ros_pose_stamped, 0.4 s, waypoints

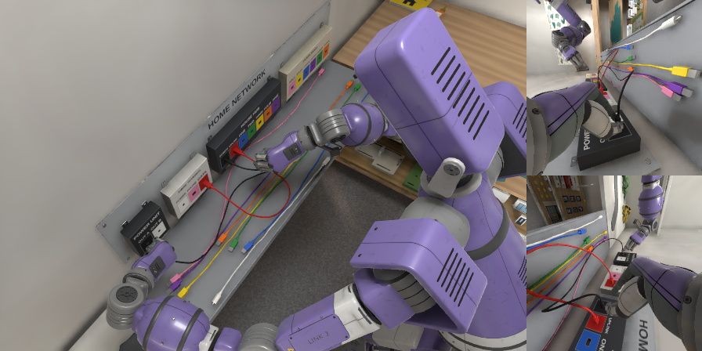R 523 6 166, 81 1 -59, -1 100 0, 9, tips 15 30 124, 16 64 125, 7 43 74, -10 40 66. L 606 358 121, 77 -27 -58, 33 94 0, 0, tips 19 -38 123, 16 -59 126, 7 -45 63, -10 -43 56. Base. Camera 100 543 1077, 35 -45 -82, -82 -58 -3
right_pose: {position: {x: 0.5229, y: 0.0058, z: 0.1664}, orientation: {x: -0.002, y: 0.892, z: 0.003, w: 0.452}}
right_gripper: {position: 0.0087}
right_thumb: {thumb_x: 0.0149, thumb_y: 0.0298, thumb_z: 0.1241}
right_index: {index_x: 0.0156, index_y: 0.0637, index_z: 0.1249}
right_middle: {middle_x: 0.0066, middle_y: 0.0433, middle_z: 0.0740}
right_ring: {ring_x: -0.0099, ring_y: 0.0402, ring_z: 0.0658}
left_pose: {position: {x: 0.6064, y: 0.3577, z: 0.1211}, orientation: {x: 0.150, y: 0.877, z: -0.077, w: 0.450}}
left_gripper: {position: 0.0000}
left_thumb: {thumb_x: 0.0189, thumb_y: -0.0383, thumb_z: 0.1232}
left_index: {index_x: 0.0156, index_y: -0.0595, index_z: 0.1256}
left_middle: {middle_x: 0.0066, middle_y: -0.0452, middle_z: 0.0630}
left_ring: {ring_x: -0.0102, ring_y: -0.0430, ring_z: 0.0558}
base: {forward: 0.0000, left: 0.0000, turn_left: 0.000}

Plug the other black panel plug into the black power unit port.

right_pose: {position: {x: 0.5241, y: 0.0057, z: 0.1658}, orientation: {x: -0.002, y: 0.892, z: 0.003, w: 0.452}}
right_gripper: {position: 0.0086}
right_thumb: {thumb_x: 0.0152, thumb_y: 0.0297, thumb_z: 0.1241}
right_index: {index_x: 0.0155, index_y: 0.0636, index_z: 0.1249}
right_middle: {middle_x: 0.0065, middle_y: 0.0435, middle_z: 0.0733}
right_ring: {ring_x: -0.0100, ring_y: 0.0399, ring_z: 0.0650}
left_pose: {position: {x: 0.6095, y: 0.3557, z: 0.1202}, orientation: {x: 0.149, y: 0.876, z: -0.076, w: 0.453}}
left_thumb: {thumb_x: 0.0138, thumb_y: -0.0503, thumb_z: 0.1192}
left_index: {index_x: 0.0186, index_y: -0.0410, index_z: 0.1186}
left_middle: {middle_x: 0.0066, middle_y: -0.0447, middle_z: 0.0635}
left_ring: {ring_x: -0.0102, ring_y: -0.0432, ring_z: 0.0565}
